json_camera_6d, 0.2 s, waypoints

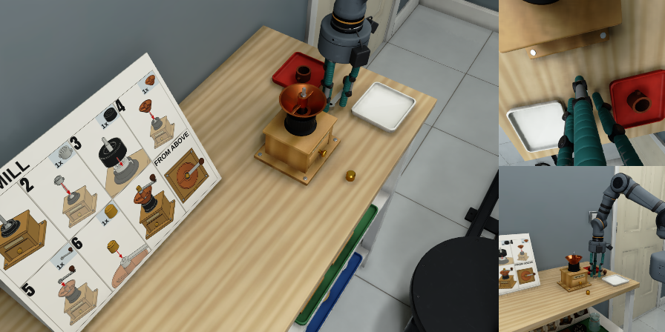R 187 -151 1166, -3 65 76, -100 -8 4, 38. Camera 864, -1 -61 -80
{"arm": {"position": [0.187, -0.151, 1.166], "rotation": [-0.087, 0.751, -0.654, -0.996, -0.084, 0.036], "gripper": 0.038}}

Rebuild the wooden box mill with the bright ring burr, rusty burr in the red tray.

{"arm": {"position": [0.186, -0.146, 1.171], "rotation": [-0.088, 0.752, -0.653, -0.996, -0.085, 0.037], "gripper": 0.027}}
